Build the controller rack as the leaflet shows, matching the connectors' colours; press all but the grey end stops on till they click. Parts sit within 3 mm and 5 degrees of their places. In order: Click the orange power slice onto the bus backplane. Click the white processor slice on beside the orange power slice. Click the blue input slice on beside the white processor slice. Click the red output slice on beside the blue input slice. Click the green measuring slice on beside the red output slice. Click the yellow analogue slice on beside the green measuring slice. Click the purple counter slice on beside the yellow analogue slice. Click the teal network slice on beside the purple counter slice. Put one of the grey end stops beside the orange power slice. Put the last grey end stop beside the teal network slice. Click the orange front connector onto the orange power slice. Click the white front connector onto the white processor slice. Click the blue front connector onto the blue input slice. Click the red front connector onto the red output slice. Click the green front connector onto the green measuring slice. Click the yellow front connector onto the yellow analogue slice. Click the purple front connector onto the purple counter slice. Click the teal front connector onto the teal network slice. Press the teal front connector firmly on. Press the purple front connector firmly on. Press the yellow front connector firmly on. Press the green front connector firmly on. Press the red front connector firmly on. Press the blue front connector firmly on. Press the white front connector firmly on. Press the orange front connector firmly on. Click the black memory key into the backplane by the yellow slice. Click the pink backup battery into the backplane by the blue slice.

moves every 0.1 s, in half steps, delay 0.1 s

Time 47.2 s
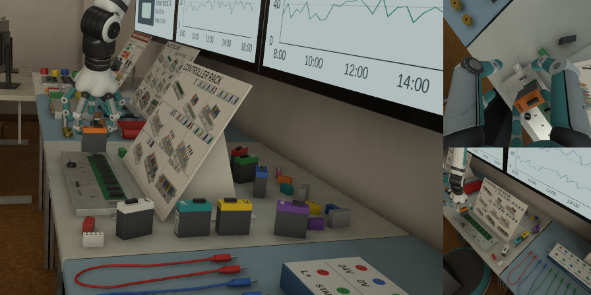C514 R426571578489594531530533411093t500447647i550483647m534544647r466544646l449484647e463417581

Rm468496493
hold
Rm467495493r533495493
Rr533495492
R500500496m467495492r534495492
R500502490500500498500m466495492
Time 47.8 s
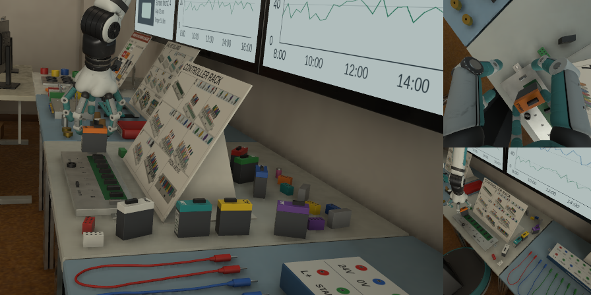C514 R426571578489594531530533411093t500447647i550483647m534544647r466544646l449484647e463417580

R500504488
R500504492r535495492
R500504496m465494492
R498504498
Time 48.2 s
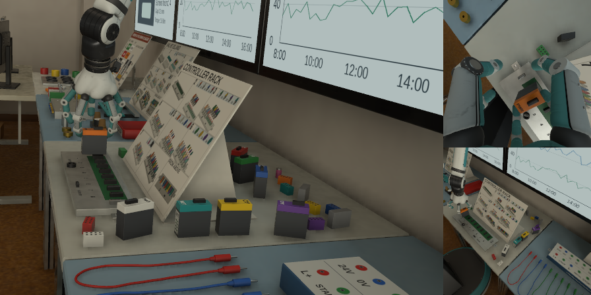C514 R427572576490594531531533411093t500447647i550483647m534544647r466544646l449484647e464419579

R498504498m464494491r536494491
R498504498
R498506496
R498506496m463494491r537494491
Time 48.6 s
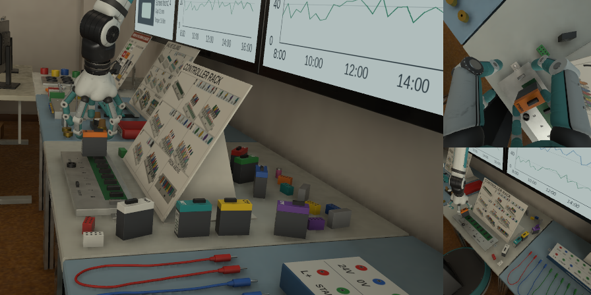C514 R427573576490595531531533411093t500447647i550483647m534544646r466544646l449484647e464420579

hold
R498500498
Rm462494491r538494491
R498500498500500500500m462494490r538494490
